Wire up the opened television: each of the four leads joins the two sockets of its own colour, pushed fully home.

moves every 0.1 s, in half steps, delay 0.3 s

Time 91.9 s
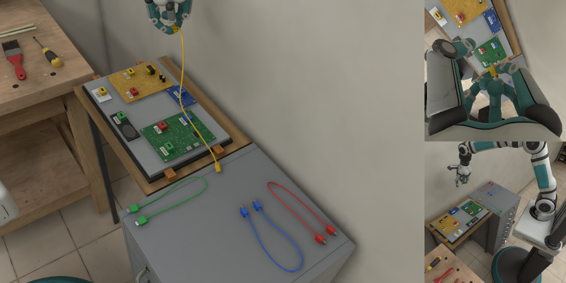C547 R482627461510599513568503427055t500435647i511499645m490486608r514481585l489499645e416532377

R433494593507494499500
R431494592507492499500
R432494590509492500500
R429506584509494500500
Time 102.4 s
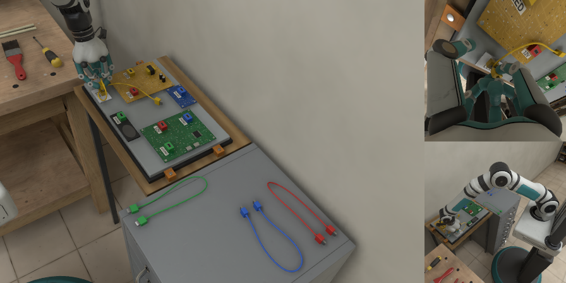C547 R429696482518597484537478410055t500435647i511500644m490486608r514481585l489504642e403565419

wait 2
R499498497
R501490498
R502490497
R500494496
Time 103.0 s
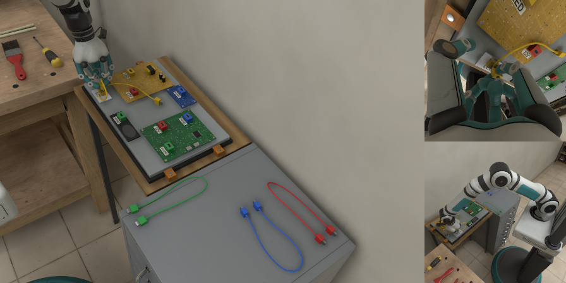C547 R429696482518597484537478410055t500435647i511500644m490486608r514481585l489504642e403565419

hold
hold
hold
hold
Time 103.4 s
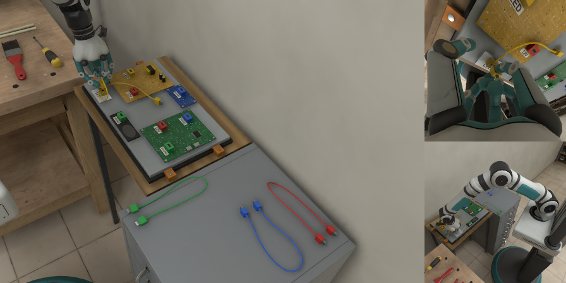C547 R429695482518597484537478410054t500435647i511498645m490486608r514481585l489502643e403564418

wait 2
R501498498502498497500
R500498500503498495500
R499500497
R500504496
